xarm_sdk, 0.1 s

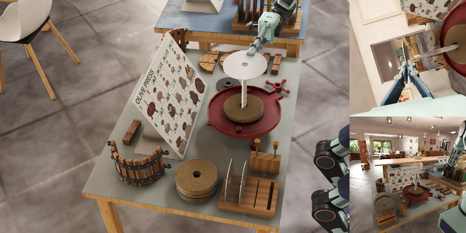R 467 -12 311, 26 96 -6, -2 -5 -100, 2. Base. Camera 307 1280 1274, 25 -68 -69, -96 -26 -9
arm.set_servo_cartesian([467.2, -11.9, 310.9, -93.2, 0.1, -15.1])
arm.set_gripper_position(13)
base.move(0.0, 0.0, 0.0)

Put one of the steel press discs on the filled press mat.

arm.set_servo_cartesian([466.9, -12.3, 308.8, -93.0, -0.1, -15.3])
arm.set_gripper_position(0)
base.move(0.1, 0.0, 0.0)
